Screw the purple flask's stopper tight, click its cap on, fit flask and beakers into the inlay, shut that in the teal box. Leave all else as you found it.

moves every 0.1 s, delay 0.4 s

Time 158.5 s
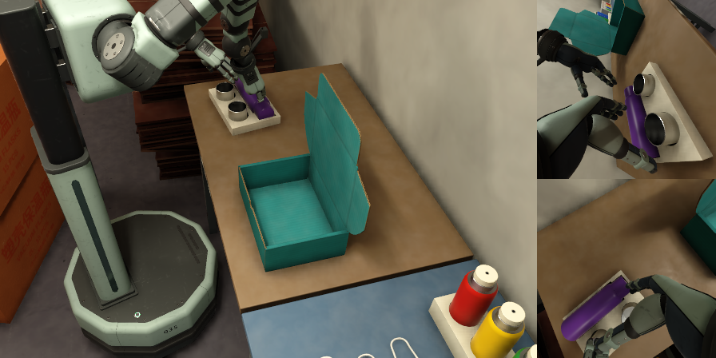C545 R492699545488560579547573451081t513489603i520589604m505590606r492534556e490590489 L467707568529592526420508559081t512510603i518411604m503410606r490410602e432601602

L504496505484476505500
L505496505484476505500
L504496504484477504500
L504496504484476504500
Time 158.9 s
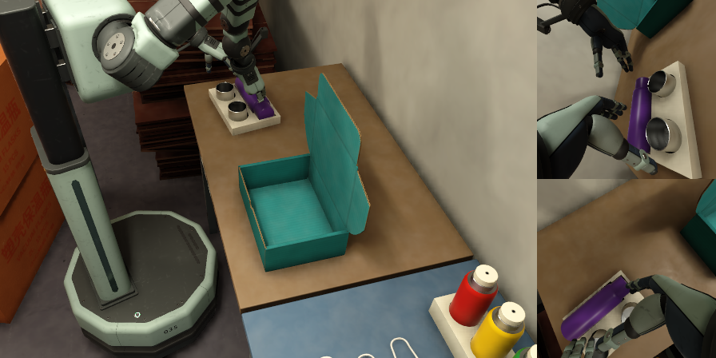C545 R491699545488560579547573451081t513489603i520589604m505590606r492534556e490590489 L468706569516598512404512526081t512511603i518411604m503410606r490410602e432595597

L503496505484476504500
L503496505484476504500
L503497505484476505500
L504497505484476505500
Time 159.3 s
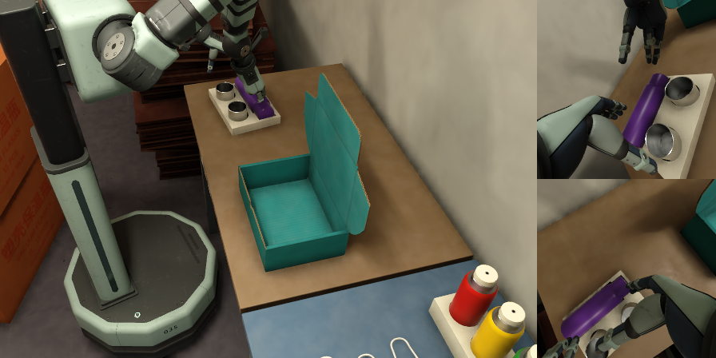C545 R491699545488560579547573451081t513489603i520589604m505590606r492534556e490590489 L470705571507599493401507490081t512511603i518411604m503410606r490410602e432591592

L503497505484476504500
L503497504484476504500
L502497504484477504500
L502497505484477504500
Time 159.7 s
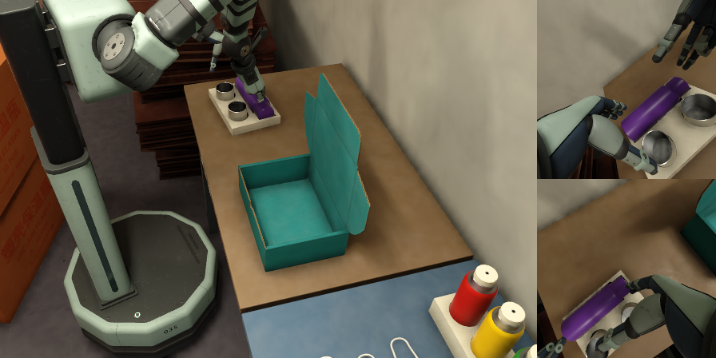C545 R491699545488560579547573451081t513489603i520589604m505590606r492534556e490590489 L472703573506596473410493457081t512511603i518411604m503410606r490410602e431589591

L502497505485477504500
L502497504485476505500
L502497504484477505500
L502497504484477504500
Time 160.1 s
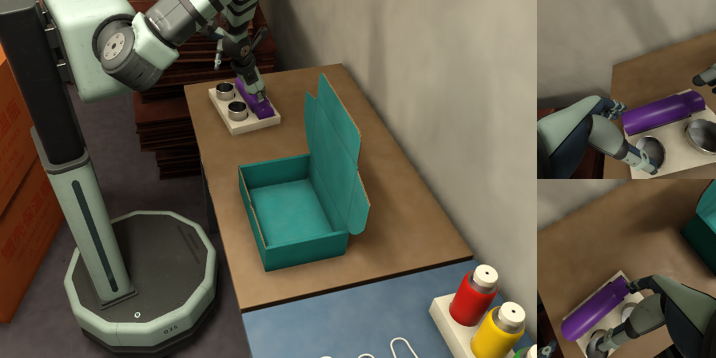C545 R491699545488560579547573451081t513489603i520589604m505590606r492534556e490590489 L473702574512588455430475433081t512511603i518411604m503410606r490410602e429588594

L502497504484476504500
L502497503485477504500
L502498503485477504500
L501498503484477505500
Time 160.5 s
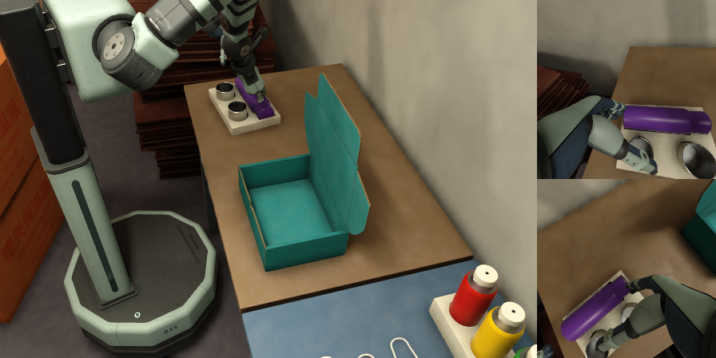C545 R492699545488560579547574451081t513489603i520589604m505590606r492534556e490590489 L475701576524578442458454422081t512511603i518411604m503410606r490410602e426588597

L501498503484477505500
L501498502488482503500
L500498501494491502500
hold
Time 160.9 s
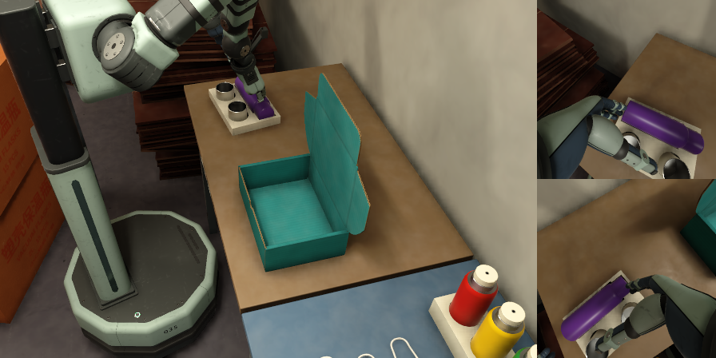C545 R491699545488560579547573451081t513489603i520589604m505590606r492534556e490590489 L477700577540566436489435425081t512511603i518411604m503410606r490410602e423590601

L499499499500500500500
hold
hold
Lt505497501i500498499
